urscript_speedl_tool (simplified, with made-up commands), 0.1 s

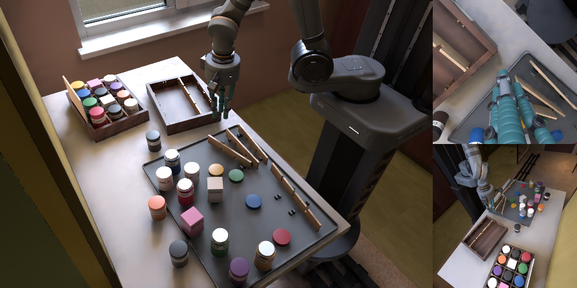R 25 694 822, -1 100 0, 91 1 41, 25. Camera 779, 1 72 70, 100 -2 0

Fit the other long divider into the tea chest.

speedl(in_tool([-0.197, 0.043, 0.002, 0.00, 0.00, 0.00]), a=5)
rq_move(206)
